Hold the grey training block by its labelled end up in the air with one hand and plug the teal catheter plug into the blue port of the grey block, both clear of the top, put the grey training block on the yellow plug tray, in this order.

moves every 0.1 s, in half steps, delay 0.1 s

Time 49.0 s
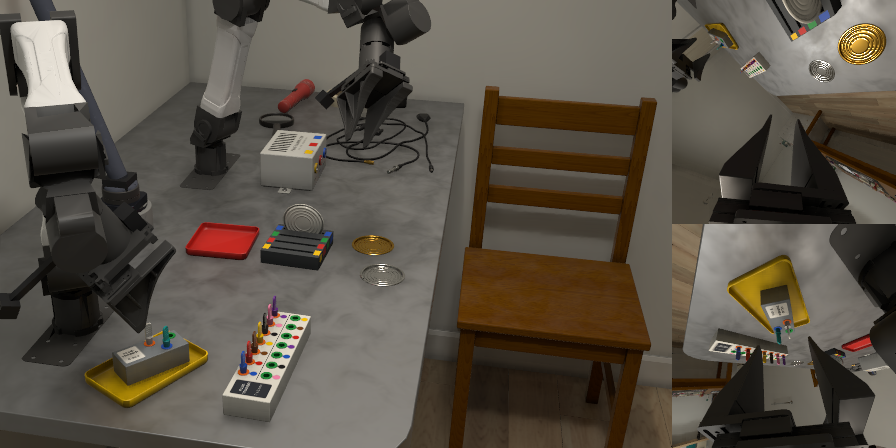C526 R441642476542583537433501575060 L511616567497558419586543527031

done
